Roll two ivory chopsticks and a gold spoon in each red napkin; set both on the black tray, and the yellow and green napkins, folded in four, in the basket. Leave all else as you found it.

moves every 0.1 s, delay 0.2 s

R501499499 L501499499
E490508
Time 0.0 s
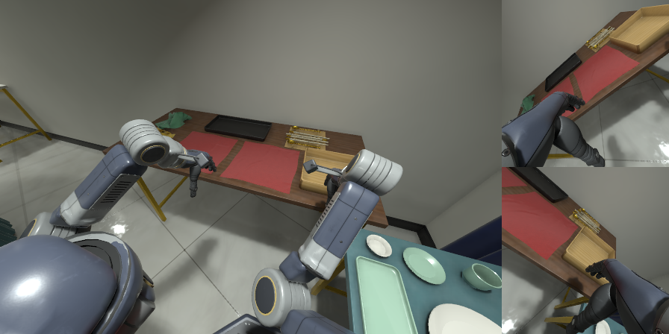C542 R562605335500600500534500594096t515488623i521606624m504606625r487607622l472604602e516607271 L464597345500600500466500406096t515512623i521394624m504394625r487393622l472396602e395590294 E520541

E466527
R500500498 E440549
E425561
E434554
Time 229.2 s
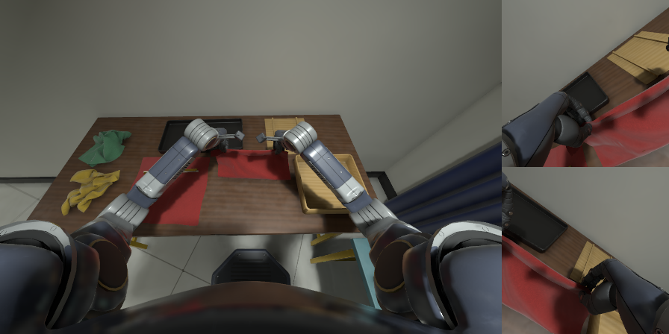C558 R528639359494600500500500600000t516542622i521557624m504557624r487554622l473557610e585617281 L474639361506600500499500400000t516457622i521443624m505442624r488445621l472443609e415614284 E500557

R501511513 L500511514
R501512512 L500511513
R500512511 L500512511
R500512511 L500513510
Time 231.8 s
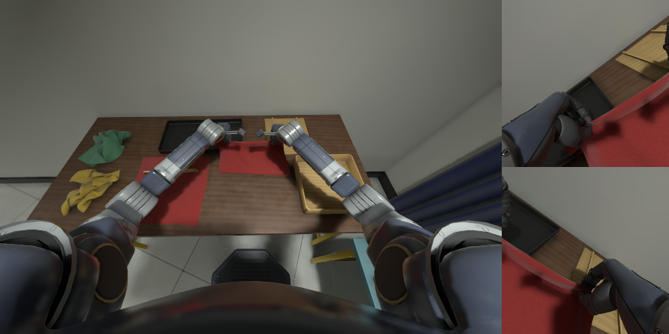C558 R528653383494599510500490599000t516542622i521557624m504557624r487554622l473557610e580613290 L474653385506599510499510401000t516457622i521443624m505442624r488445621l472443609e421611291 E500557

R500502508504500500500 L500503506504500500500
R500503507504500500500 L500503506504500500500
R501503506504500500500 L500502505504500500500
R500502504503500500500 L500502503503500500500
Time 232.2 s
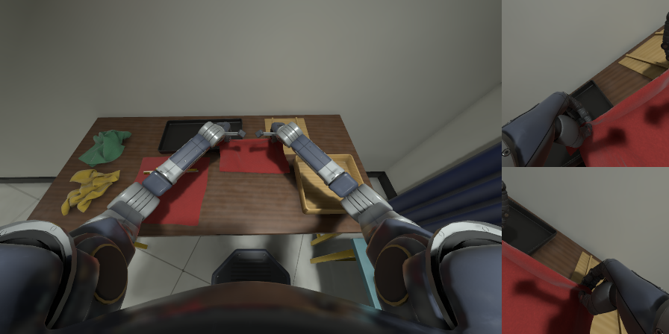C558 R528654387494599516500484599000t516542622i521557624m504557624r487554622l473557610e579613290 L474654388506599516499516401000t516457622i521443624m505442624r488445621l472443609e422612291 E500557

R500501503 L500501502
L499500501501500500500
hold
hold
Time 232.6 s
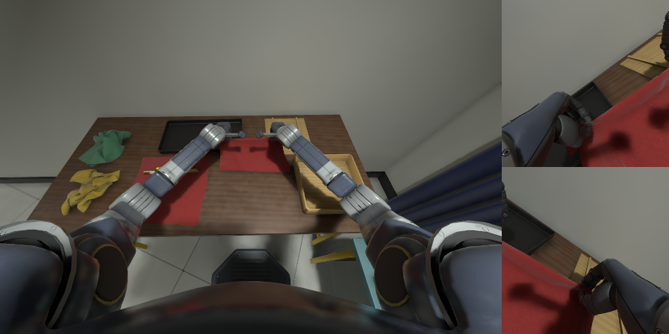C558 R528655390494598520500480598000t516542622i521557624m504557624r487554622l473557610e579613290 L474655390506598520499520402000t516457622i521443624m505442624r488445621l472443609e423612291 E500557

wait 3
Rt500501500i500499500m500501500r500502500l499501500 Lt500499500i499501500m500499500r500499500l500499500
Rt499493502i500505501m500506501r500508500l499507500 Lt499507502i500495501m499495501r500493501l500493500
Rt499485502i500511501m500511501r500512500l500509500 Lt499516502i500489501m499490501r500487500l500488500
Rt499483502i500512501m500511501l500512500 Lt499518502i500488501m500490501r500488500
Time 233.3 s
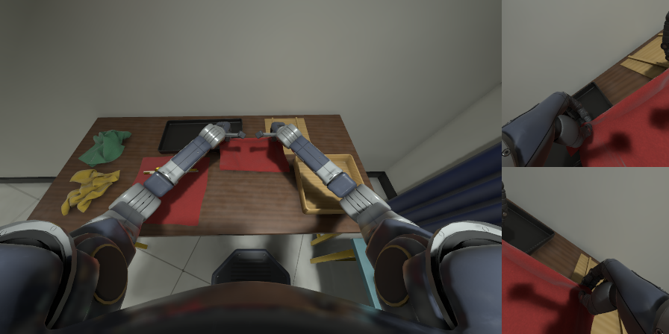C558 R528655390494598520500480598000t516542622i521557624m504558624r487555622l473557610e579613290 L474655390506598520499520402001t516458622i521443625m505441624r488444621l472442609e423612291 E500557

Rr500509500 Lt500512501i500492500r500491500l501491500
Rl500506500 Lr500496500
hold
hold
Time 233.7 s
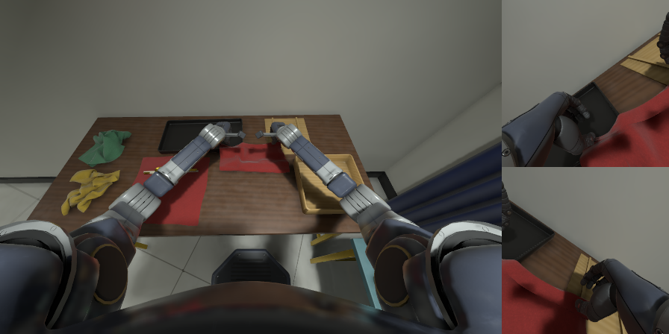C558 R528655390494598520500480598030t515525624i521569625m504570625r487568622l472570610e579613290 L474655390506598520499520402030t515475624i521431625m504430625r488430622l472429610e423612291 E500557

hold
hold
R500496499t500498500i500502500m500501500r500502500l500502500 L500496498t500502500i500498500m500499500r500498500l500499500
R500492499499500500500t500496500i500504500m500503500r500504500l500504500 L500492498499500500500t500504500i500496500m500497500r500496500l500497500
R500488498498500501500t500495500i500505500m500504500r500504500l500504500 L500488499498500499500t500505500i500496500m500496500r500496500l500496500
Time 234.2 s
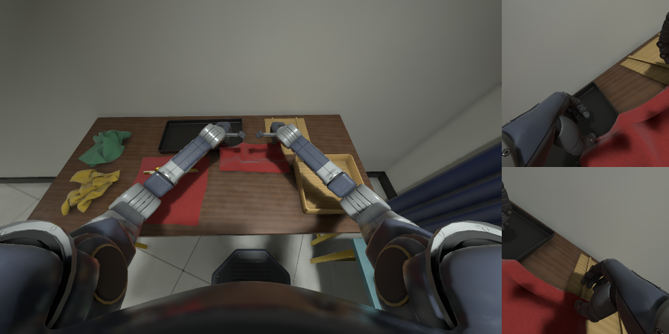C558 R528655390494598520500480598031t515524624i521569625m504570626r487570622l473572610e579613290 L474655390506598520499520402031t515476624i521430625m504430625r488430622l473427610e423612291 E500557

R500486498498500501500r500503500 L500486499498500499500i500497500r500497500
R500487499498500500500t500495500i500504500m500505500r500505500l500505500 L500487498497500500500t500505500i500496500m500495500r500496500l500495500
R500490498497500500500t500497500m500503500r500503500l500504500 L500490497497500500500t500503500
R500494495497500501500t500495500i500505500m500505500r500505500l500506500 L501494496497500499500t500505500i500495500m500494500r500495500l500495500
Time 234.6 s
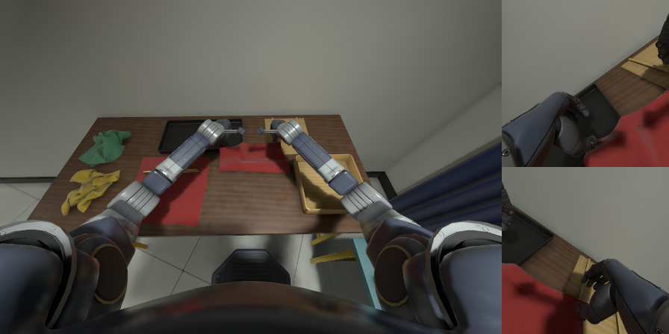C558 R528651390493598518500482598040t515519624i521574626m504574626r487575622l473576610e579612291 L474651390507598518499518402039t515481624i521426625m504426625r488425622l473424610e422611292 E500557

R500497492498500501500t500497500i500503500m500503500r500503500l500503500 L501498492t500503500i500497500m500497500
R500500486497500501500t500494500i500506500m500506500r500506500l500505499 L501500486498500500500t500506500i500494500m500494500r500494500l500495500
R499500481497500500500t500497500i500503500m500503500r500503500l500502499e505503494 L502501481497500499500t500503500i500497500m500498500r500497500l500497500e496503495
R500501477497500500500t500493500i500507500m500507500r500507500l500506500e506504491 L503500477496500499500t500507500i500493500m500494500r500493500l500494499e495504493
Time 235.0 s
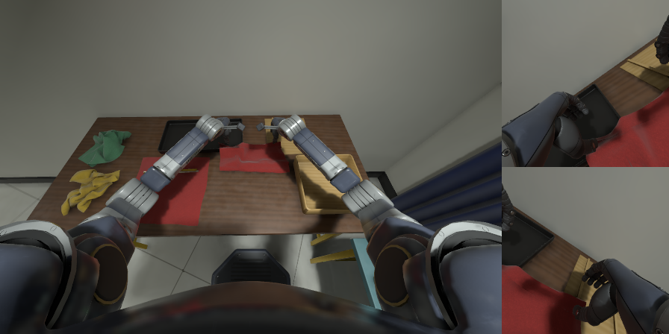C558 R528648388492599514501486599050t515515624i521579626m504579626r487580622l473583610e580611292 L474648388507599514500514401050t515485624i521421625m504420626r488420622l473418610e421610292 E500557

R499501474497500501500t500497500i500503500m500503500r500503500l500503500 L504500474496500499500t500503500i500497500m500497500r500497500l500497500e496506490
R499500473497500501500t500493500i500507500m500507500r500507500l500506499 L504501472497500500500t500507500i500493500m500493500r500493500l501497499
R499501472496500501500t501496500i500503500m500503500r500503500l500502499 L504501472497500500500t501504500i500497500m500497500r500497500l500498500
R499501472t501493500i500506500m500507500r500506500l499507497 L504501473497500499500t501507500i500494500m500494500r500494500l500494498
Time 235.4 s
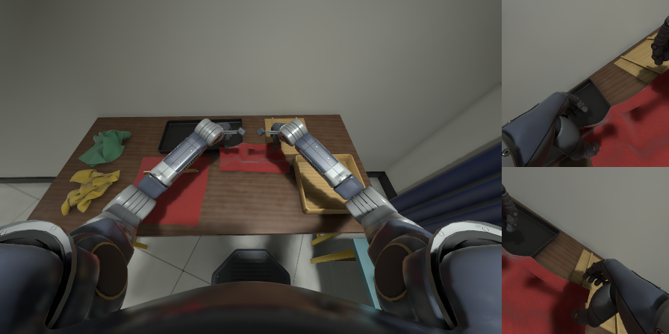C558 R527648379491599509501491600063t514508624i521586626m504586626r487586622l473589609e582614287 L475649379509599509500509400062t514492625i521414625m504414626r487414622l472411609e419613288 E500557

R499501474497500500500t500496500m500504500l499505498 L503501474497500499500t500504500l499494498
R499501477497500500500t500495500i500505500m500505500r500505500l499507497 L503501476497500500500t500505500i500495500m500494500r500495500l500495498
R499501480t500496500i500504500m500504500r500504500l499507497e502504491 L503500480t500504500i500496500r500496500l500497499e498504492
R499500485498500501500l499506498 L502500486499500500500
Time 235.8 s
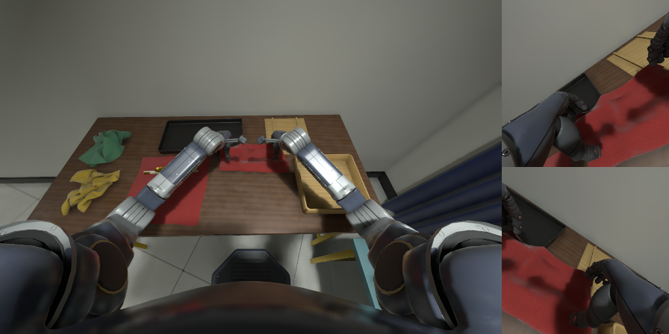C558 R527649367491599505501495600076t515502624i521592626m504592626r487593622l473590609e583618280 L477649367510599505500505400075t515498625i521408625m504408626r487407622l472406608e419617282 E500557

R500500491 L501500491
R500500495 L500500495499500500500
hold
R500499499
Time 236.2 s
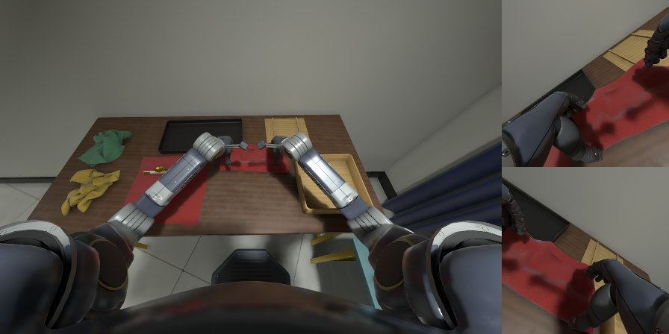C558 R526649361490599502501498600084t515498624i521596626m504596626r487596622l472596606e583620277 L478649361510599503500503400083t515502625i521404626m504404626r487404622l472404606e419619278 E500557

hold
R500500499i500501500r500499500 L500500499r500501500
R500503499t500505501i499499500m500499500 L500503499t500495501i500502501m500501500
R500507498t500502500i500498500m500498500r500498500l500499501 L500507499t500498500i500502500m500502500r500502500l500501501
R500512497t500503500i500499500m500500499 L500512498t500498500m500501500
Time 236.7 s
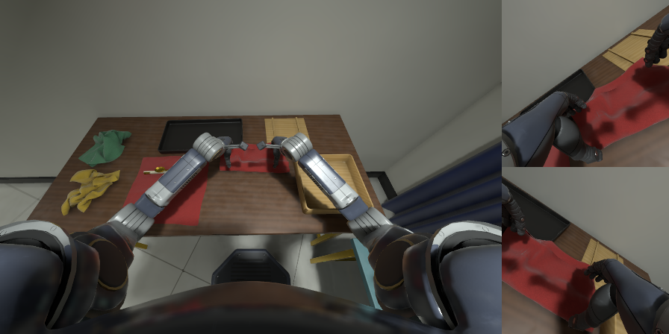C558 R527649360490599502501498600084t515498624i521596626m504596626r487596622l472597606e583620276 L478650360509600502500502400083t515502625i521404626m504404626r487404622l472404606e419619278 E500557

R500517496t500501500i500498500m500498500r500498500l500498501 L500517498t500500499m500502499r500502500l500502501
R500519496t500501500i500499500m500499500l500499500 L501520498t500499500m500501500
R500520496t500506500i500497500m500498500r500498500l500499500 L500520498t500494500i500503500m500503500r500502500
R500518497t500499500i500501500m501500500 L500517498t500499500i500501500m500501500
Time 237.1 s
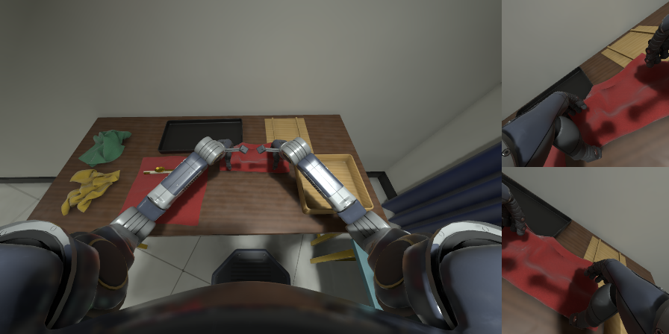C558 R527655360490599502501498600079t515501625i521594626m504595625r487594622l473594607e582622273 L478655360510600502500502400078t515499625i521406626m504406625r487406622l472405607e420621276 E500557

R500514498t500504500i500498500m500498500 L500514499t500495500i500502500m500502500
R500510499t500498500i500499500 L499511499t500502500i500501500m499500500
R500507499 L500507499i500501500m500499500e498499500
R500506499 L500505499i500499500m500499500
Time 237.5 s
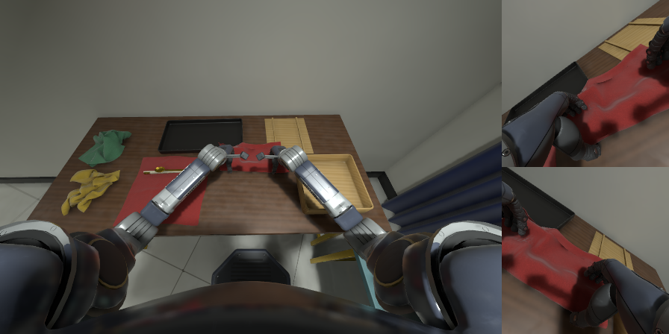C558 R527663359490599502501498600075t515503625i521593626m504593625r487592622l473593607e580624270 L478663360509600502500502400073t515496625i521408626m504408625r487408622l472406607e421623273 E500557

R500506499 L500505499i500499500
R500505499 L500505499
R500503499 L500504499
R500502499 L500502499
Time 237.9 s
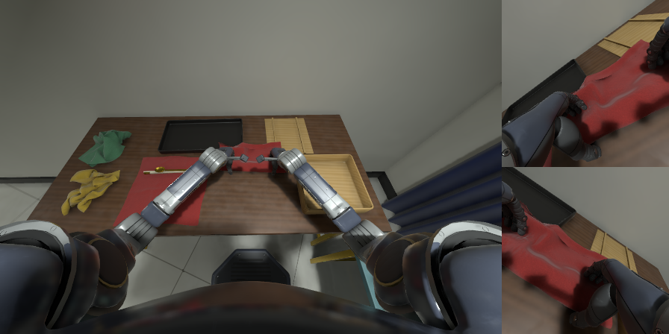C558 R527666359490599502501498600075t515502625i521592626m504592625r487592622l473593607e580625269 L478666360509600502500502400074t515497625i521408626m504408625r487408622l472406607e421623273 E500557

R500502499t500499500i500501500r500497500l500498501e503498503 L500503499
Rt500504500i500498500m500498500r500495500l500496502 Lm500501500
Rt500509500i500496500m500497500
Ri500495500 Lt500501500
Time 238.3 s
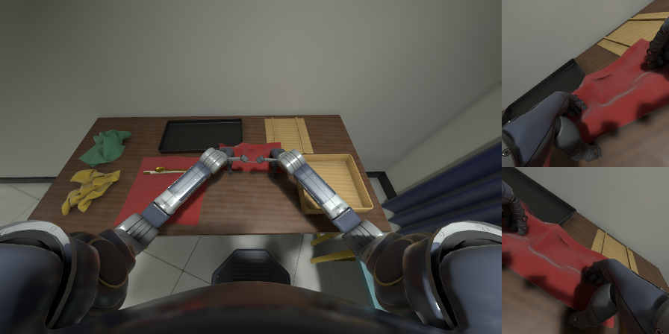C558 R526667359490599502501498600075t515502625i521592626m504592625r487592622l473593607e580625269 L478667360510600502500502400075t515498625i521408626m504408625r487408622l472406607e421623273 E500557

Rt500508500m500496500r500498500l500497500
Rt500505500i500498500m500496500r500496500l500496500
Rt500503500r500496500l500497500
Rt500499500i500501500r500496500l500498500
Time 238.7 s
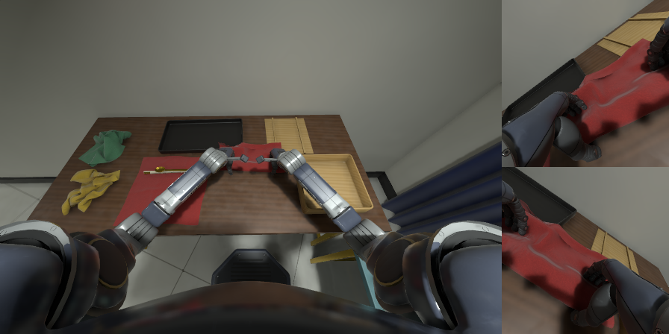C558 R526667359490599502501498600067t515507625i521588626m504590625r487587622l473588609e580625270 L478667361509600502500502400075t515498625i521408626m504408625r487408622l472406607e421623273 E500557

Ri500501500l500498500
Lt500498500i500503500m500503501r500503500l500503501
R500502498r500501500l499501500 L500503498t500497500i500501500m500501500r500506500l500505502
Ri500501500r500504500l499504500 L500503497t500492500i500503500m500503500l500505501
R500502497t500504500i500499500m500499500r500500499l499500500 L500503497t500489500i500504500m500504500
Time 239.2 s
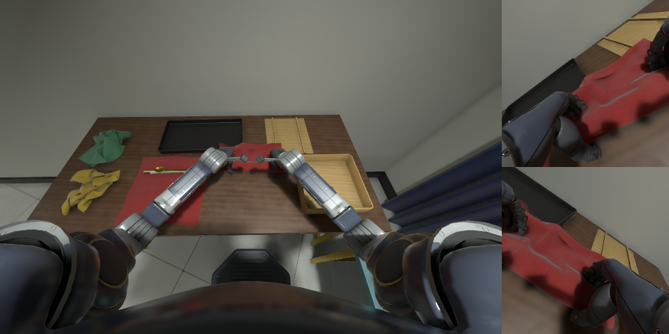C558 R526667359490599502501498600066t515507625i521588626m504587625r487582622l473584609e580624270 L478667361509600502500502400075t515498625i521409626m504409625r487408622l472407608e421623273 E500557

R500502497t500509500i500496500m500497500r500499500l500498500 L500503497t500489500i500505500m500504500r500502500l500502500
R500502497t500510500i500495500r500498500 Lt501489500i500505500m500505500r500503500l500502500
Rt501510500i500495500m500496500r500498500l500498500 L500503498t501490500i500505500m500505500r500505500l500504500
R500503499t501509499i500495500m500496500r500496500l500497500 L500503498t501490500i500505500m500506500r500505500l500505500
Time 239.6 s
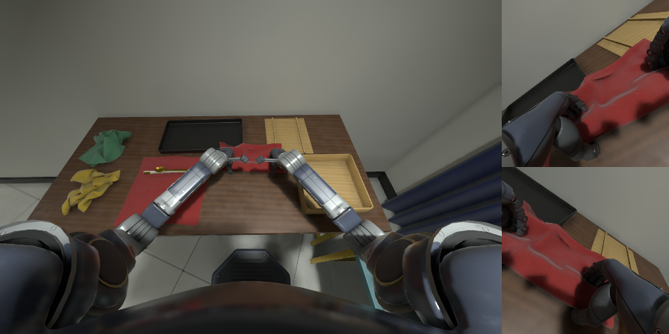C558 R526667359490599502501498600062t515509625i521586626m504586625r487583621l472585609e580625269 L478667360510600502500502400066t515493624i521413626m504411625r488414622l473412609e421623273 E500557

R500503498t501509499i500495500m500495500r500495500l500496500 L500503498t501490500i500504500m500506500r500505500l500504500
Rt500509499i500495500m500495500r500495500l500496500 L500503498t500490500i500504500m500505500r500505500l500504500
R500502498t500508499i500495499m500494500r500495500l500495500 L500503498t500490499i500504500m500505500r500505500l500504500
R500502498t500507499i500495499m500494500r500495500l500495500 L499503498t500491499i500505500m500505500r500504500l500504500
